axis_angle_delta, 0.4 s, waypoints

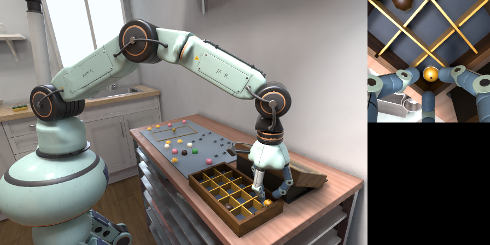R 415 -487 61, -1 0 -100, 97 25 -1, 29, tips 0 -22 146, 19 11 146, -21 11 147. Base. Camera 28 -789 425, 44 84 -32, 87 -48 -8

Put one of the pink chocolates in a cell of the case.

position: 0.7 14.0 1.3; rotation: 0.01 0.00 1.00 20.6; gripper: 3.0; thumb: 0.0 -0.1 0.0; index: 0.1 0.0 0.0; middle: 0.0 0.0 0.0
base: 0.0 0.0 0.0
